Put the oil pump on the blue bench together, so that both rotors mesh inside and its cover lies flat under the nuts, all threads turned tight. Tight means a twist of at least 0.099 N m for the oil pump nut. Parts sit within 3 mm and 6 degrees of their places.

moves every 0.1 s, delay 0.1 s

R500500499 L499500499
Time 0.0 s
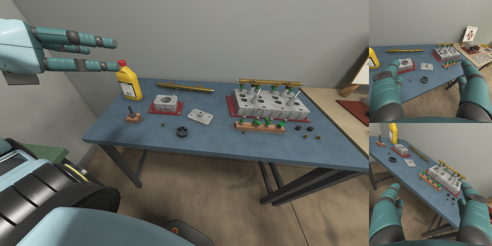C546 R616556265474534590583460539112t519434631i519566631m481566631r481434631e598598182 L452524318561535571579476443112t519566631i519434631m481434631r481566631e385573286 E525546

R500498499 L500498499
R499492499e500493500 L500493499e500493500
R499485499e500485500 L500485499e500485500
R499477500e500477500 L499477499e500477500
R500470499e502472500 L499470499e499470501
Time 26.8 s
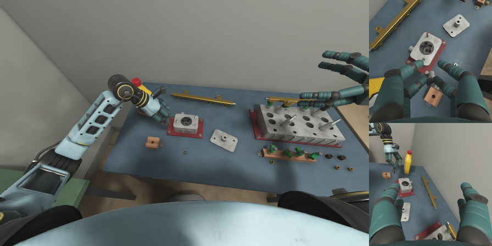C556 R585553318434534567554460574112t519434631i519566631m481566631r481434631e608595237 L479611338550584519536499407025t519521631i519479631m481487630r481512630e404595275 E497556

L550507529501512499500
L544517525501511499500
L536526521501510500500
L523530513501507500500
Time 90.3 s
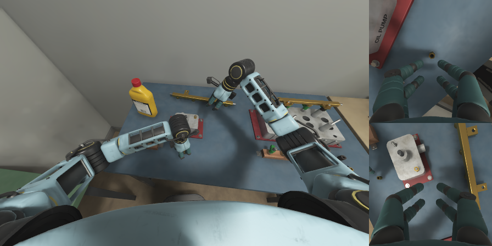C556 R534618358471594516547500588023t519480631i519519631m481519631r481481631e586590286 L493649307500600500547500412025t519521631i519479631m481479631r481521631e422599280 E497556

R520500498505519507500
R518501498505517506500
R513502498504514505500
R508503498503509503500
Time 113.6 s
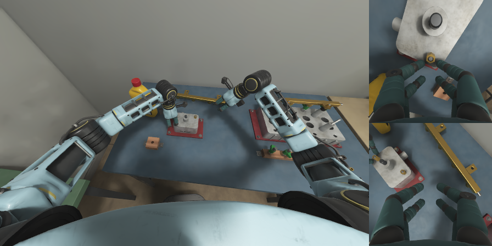C556 R544619358468589534573500569023t519480631i519519631m481519631r481481631e595594274 L480641345500600500532500405020t519518631i519482631m481482631r481518631e424585291 E497556

L507500494
L512500501
L516500504
L518500504
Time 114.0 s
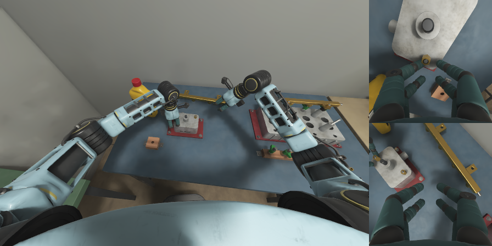C556 R544619358469589534573499569023t519480631i519519631m481519631r481481631e596594275 L482641344500600500532500405021t519518631i519481631m481482631r481518631e426586291 E497556

L512500510
L502500516
L492500511i500503499
L486500501i500501500
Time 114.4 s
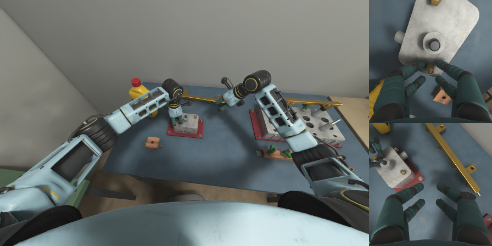C556 R543619358468589534573500569023t519480631i519519631m481519631r481481631e595594275 L485641348500600500532500405019t519518631i519482631m481482631r481518631e430584293 E497556

L481500496i500499500
L480500495
L486500488
L497500481
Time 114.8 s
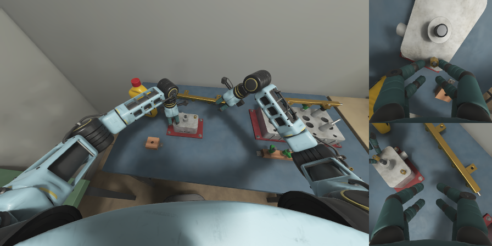C556 R543619358468589534573500569023t519480631i519519631m481519631r481481631e595594275 L480641348500600500532500405022t519520631i519482631m481482631r481518631e427584293 E497556

L507500486
L513499496
L517499501
L518499502
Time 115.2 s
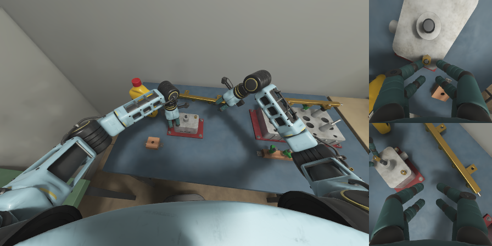C556 R544619358469589534573500569023t519480631i519519631m481519631r481481631e596594275 L482641344500600500532500405021t519518631i519480631m481482631r481518631e426585292 E497556

L512500509i500502500
L501500516i500504500
L491500512i500504500e505498501
L485500502
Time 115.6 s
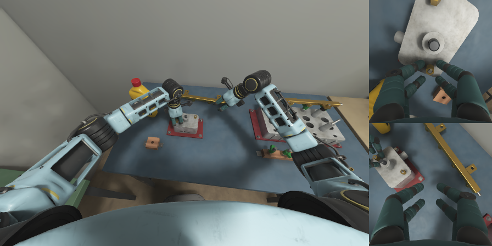C556 R543619358468589534573500569023t519480631i519519631m481519631r481481631e595594275 L485641348500600500532500405019t519518631i519482631m481482631r481518631e430583293 E497556

L481500496
L480500495
L487500488i500499500
L497500481i500499500
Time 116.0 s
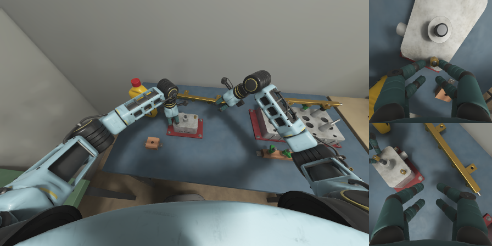C556 R543619358468589534573500569023t519480631i519519631m481519631r481481631e595594275 L480641348500600500532500405021t519520631i519483631m481482631r481518631e427585292 E497556

L508500486
L513500496i500499500
L517500501i500499500
L518500502
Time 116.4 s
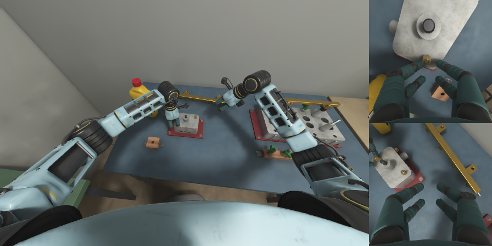C556 R544619358469589534573499569023t519480631i519519631m481519631r481481631e596594275 L482641344500600500532500405021t519518631i519481631m481482631r481518631e426586291 E497556

L512500509
L502500516i500504499
L491500512
L485500502
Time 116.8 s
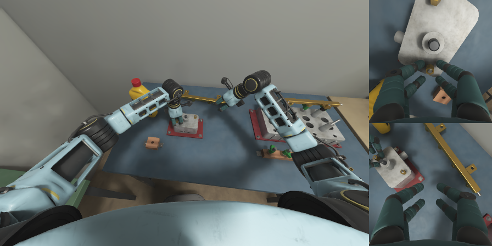C556 R543619358468589534573500569023t519480631i519519631m481519631r481481631e595594275 L485641348500600500532500405020t519518631i519482631m481482631r481518631e431584293 E497556

L481500496
L480500495
L487500488i500500501
L497500481e490509493
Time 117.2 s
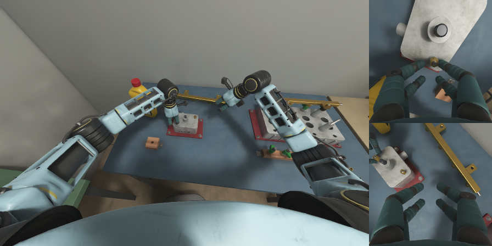C556 R543619358468589534573500569023t519480631i519519631m481519631r481481631e595594275 L480641348500600500532500405022t519520631i519482631m481482631r481518631e427584293 E497556

L507500486
L513500496
L517500501
L519500503i500500499
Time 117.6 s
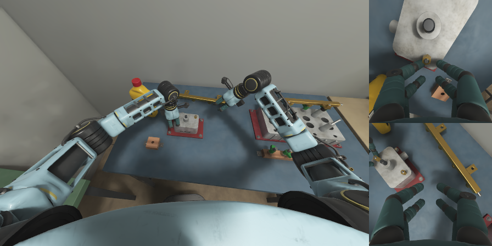C556 R544619358469589534573499569023t519480631i519519631m481519631r481481631e596594275 L482641344500600500532500405020t519518631i519481632m481482631r481518631e426586291 E497556

L512500509i500501499
L502500516i500503499
L492500512i500503499
L486500502i500501500
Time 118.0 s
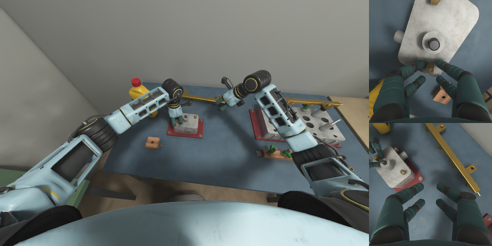C556 R543619358468589534573500569023t519480631i519519631m481519631r481481631e595594275 L485640348500600500532500405020t519518631i519482631m481482631r481520631e431584293 E497556

L481500496
L480500495
L485500493i500499500
L493500490
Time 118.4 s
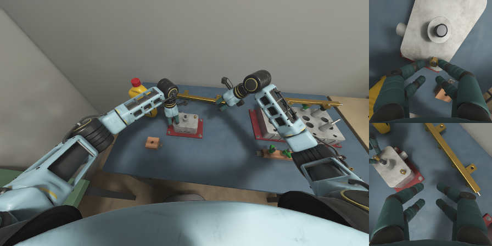C556 R543619358468589534573500569023t519480631i519519631m481519631r481481631e595594275 L480641348500600500532500405022t519520631i519482631m481482631r481518631e427584293 E497556

L505500493
L512499497
L511499500
L507499500t500500501
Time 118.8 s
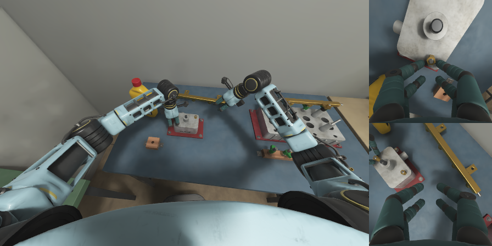C556 R544619358469589534573500569023t519480631i519519631m481519631r481481631e595594274 L482641346500600500532500405020t519518631i519481631m481482631r481518631e426585292 E497556

hold
hold
Lt500501500
hold
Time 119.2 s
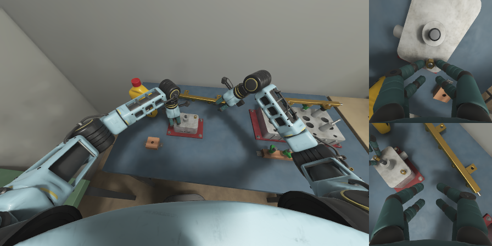C556 R544619358468589534573500569023t519480631i519519631m481519631r481481631e595594274 L483640346500600500532500405020t519518631i519481631m481482631r481518631e428584292 E497556

L499500498500498500500
L500500497500493500500
L500499496500487500500
L500499496500483499500
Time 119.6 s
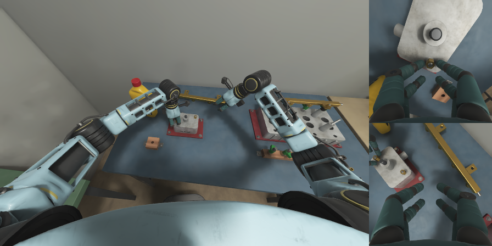C556 R544619358468589534573500569023t519480631i519519631m481519631r481481631e595594274 L483641346500600500536500407021t519518631i519481631m481482631r481518631e428584292 E497556

L500500496500483499500
L499500497500484500500e503506497
L499500497500488500500
hold
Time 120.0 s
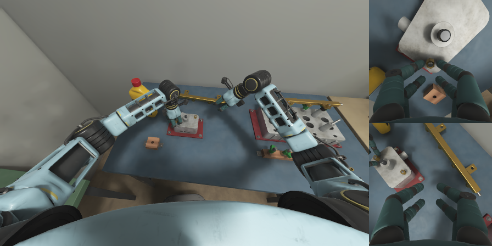C556 R544619358468589534573500569023t519480631i519519631m481519631r481481631e595594274 L483641345500600500554500416021t519519631i519481631m481482631r481518631e428586292 E497556

hold
L500500499501499500500
hold
hold
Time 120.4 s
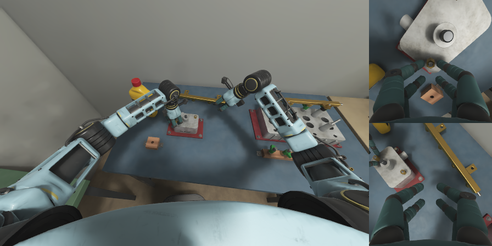C556 R544619358468589534573500569023t519480631i519519631m481519631r481481631e595594274 L483640345501600500557500418021t518519631i519481631m481482631r481518631e428587291 E497556

L499500499500500500500t500495500i500504500m500505500r500495500
hold
Lt500495500m500505500r500495500
Lt500495500i500504500m500506500r500495500
Lt500499500i500504500m500505500r500495500
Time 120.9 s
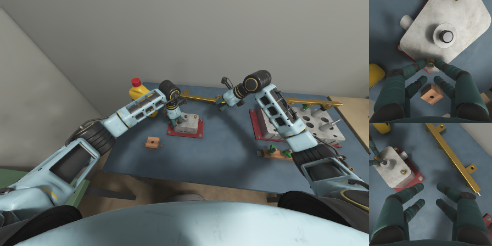C556 R544619358468589534573500569023t519480631i519519631m481519631r481481631e595594275 L483640345501600500557500418014t518514631i519485631m481486631r481514631e428587291 E497556

Li500499500m500506500r500495500
Lm500506500r500495500
Lr500495500
Lt500498499i500502499m500502499r500499499
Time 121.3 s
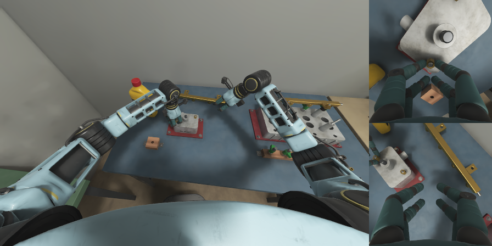C556 R544619358468589534573500569023t519480631i519519631m481519631r481481631e595594275 L483640345501600500557500418013t518514631i519485631m481493631r481508631e428587291 E497556

Lt500486494i500520491m500519489r500482490
Lt500475486i500536478m500534474r500467476
Lt500468479i500543467m500541462r500459463
Lt500469480r500460464
Lm500539463
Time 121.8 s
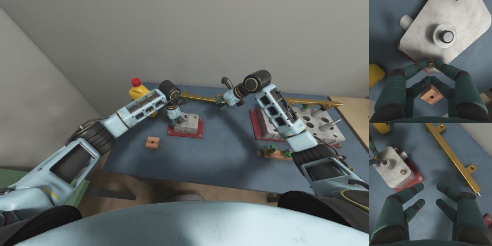C556 R543619358468589534573500569023t519480631i519519631m481519631r481481631e595594275 L483641345500600500557500418007t518512630i519488630m481496630r481505630e428587291 E497556

hold
hold
hold
hold
hold
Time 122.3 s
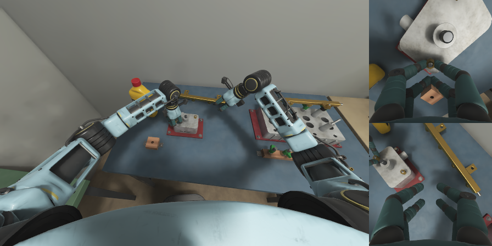C556 R543619358468589534573500569023t519480631i519519631m481519631r481481631e595594275 L483641345500600500557500418007t518511630i519488630m481496630r481505630e428587291 E497556

hold
L498499500500508500500
L497499501500516500500
L497499502500522500500
L497499502500524500500
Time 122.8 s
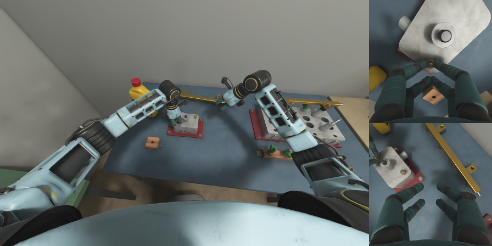C556 R544619358468589534573500569023t519480631i519519631m481519631r481481631e595594275 L483641345500600500551500414007t518511630i519488630m481496630r481505630e428586291 E497556

L497499502500524500500
L497499503500524500500
L498499503500524500500
L498499502501523500500
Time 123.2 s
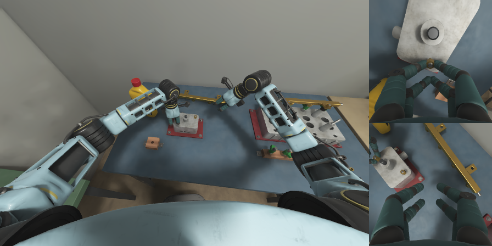C556 R544619358468589534573500569023t519480631i519519631m481519631r481481631e595594274 L482641346500600500525500403007t519511630i519488630m481496630r481505630e427584292 E497556

L498499501501516500500
hold
hold
L499499499
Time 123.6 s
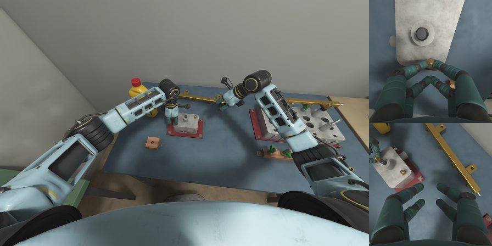C556 R544619358468589534573500569023t519480631i519519631m481519631r481481631e595594274 L482641347500600501504501400007t519511630i519488630m481496630r481505630e427583293 E497556

hold
hold
L499499500500507499500
L499499501500515499500
L499499502500520500500
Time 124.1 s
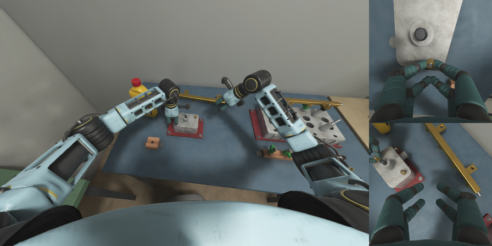C556 R544619358468589534573500569023t519480631i519519631m481519631r481481631e595594274 L482641348500600500500500400007t519511630i519488630m481496630r481505630e427583293 E497556

L499499502500522500500
L500499502500522500500
L500499502500521500500
L500499501500515500500
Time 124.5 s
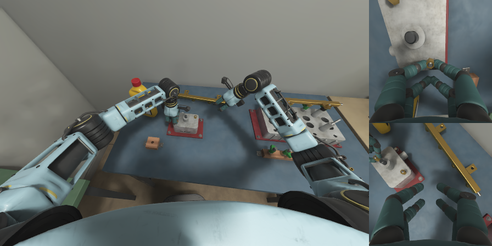C556 R544619358468589534573500569023t519480631i519519631m481519631r481481631e595594274 L482641349500600500475500403007t520511630i519488630m481496630r481505630e428581294 E497556

hold
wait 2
Lt498471481i501542466
hold
hold
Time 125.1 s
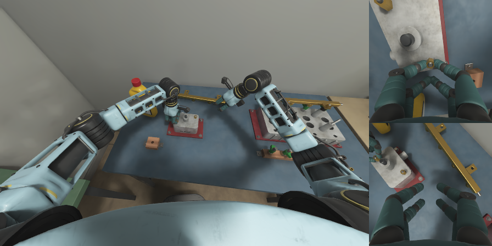C556 R544619358468589534573500569023t519480631i519519631m481519631r481481631e595594274 L482641349500600500466500406008t520511630i519488630m481496630r481505630e428580294 E497556

hold
L500498498
Li501542466
Li501542466
Li502542466
Li502542466
Li502542466
Li502542466
L500498499500504500500i502542466
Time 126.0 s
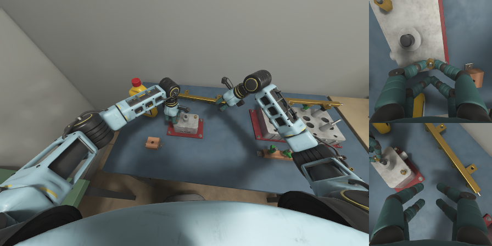C556 R544619358468589534573500569023t519480631i519519631m481519631r481481631e595594274 L483641349500600500466500406007t519511630i519488630m481496630r481505630e428580294 E497556

L500498500500510500500i502542466
L501498501500515500500i502542466
L501498501500518500500i502542466
L501498500500515499500i502542466e504500500
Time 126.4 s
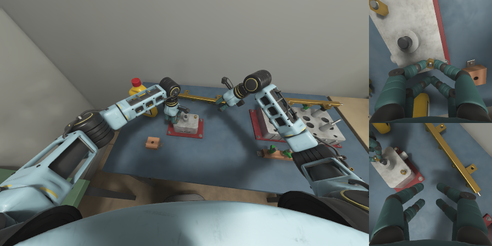C556 R544619358469589534573500569023t519480631i519519631m481519631r481481631e595594274 L483641350500600500456500410007t519511630i519488630m481496630r481505630e429580295 E497556

L500498500500510499500i502542466
L500498499i502542466
Lt498471482i502542466
Li502542466
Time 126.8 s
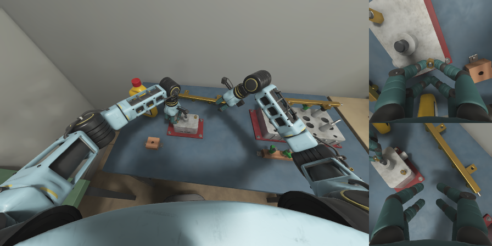C556 R544619358468589534573500569023t519480631i519519631m481519631r481481631e595594274 L483641350501600500446500416007t520511630i519488630m481496630r481505630e429580294 E497556

Li502542466
L500498498500501500500i503542466
L500498499500506500500i503542466
L501498500500511500500i503542466
L501498500500511500500i503542466
Li503542466
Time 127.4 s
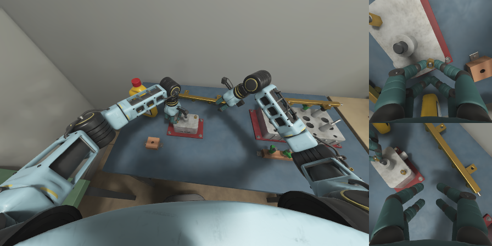C556 R544619358469589534573500569023t519480631i519519631m481519631r481481631e595594274 L483641350500600500441500419008t519512630i519488630m481496630r481505630e430580295 E497556

Li503542466
Li503542466
Li503542466
Li503542466
Lt499484492i502525486m500523485r500477485
Lt500499500i500499500m500499500r500499500
Lt500502500i500498500m500498500r500502500
Lt500503500i500496500m500496500r500504500
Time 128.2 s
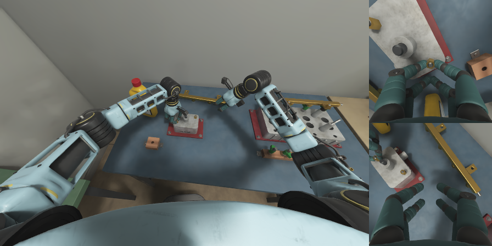C556 R544619358469589534573500569023t519480631i519519631m481519631r481481631e595594274 L483641350500600500438500421010t520513630i519487630m481495630r481506630e430580295 E497556

Lt499506500i500493500m500489500r500510500
Lt499507500i500492500m500489500r500510500
Lt499504501i500497501m500491501r500509501
Lt500501501i500500501
